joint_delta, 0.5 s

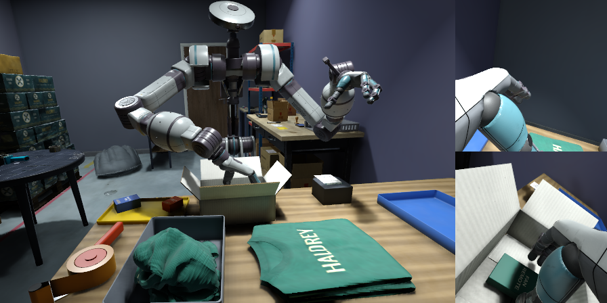R joints 66 40 -79 92 95 -54 -53, 609 -49 67, -1 3 -100, -4 100 3, 64, tips 21 15 153, 30 100 155, 6 100 154. L joints 22 39 6 126 39 -66 62, 661 310 413, 50 -58 -65, -85 -46 -25, 119, tips 21 13 152, 30 -130 154, 6 -130 154. Torso joints 562. Base. Camera 1473 -172 473, -96 8 -26, 9 100 -3

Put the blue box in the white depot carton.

R556597524621488481626504t500498500i500502500m500502500 L500500500501499499500500 B500500500
